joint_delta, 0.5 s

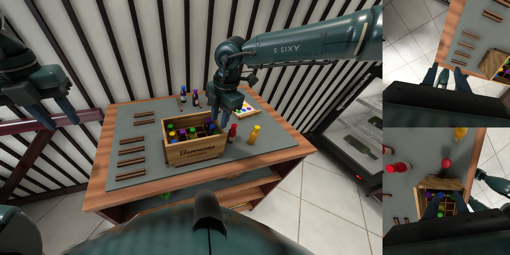R joints 115 17 -116 90 -65 73 -63, 471 -54 143, 0 0 -100, -80 -60 0, 35. L joints 126 78 -103 122 -71 105 -109, 336 335 233, 0 0 -100, 42 -91 0, 40. Torso joints 386. Base. Head 5 45. Camera 110 7 467, 70 6 -71, 9 -100 0

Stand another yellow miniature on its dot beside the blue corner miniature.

R498646488531456530209504 L500500500500499500500500 B500500500 E499500
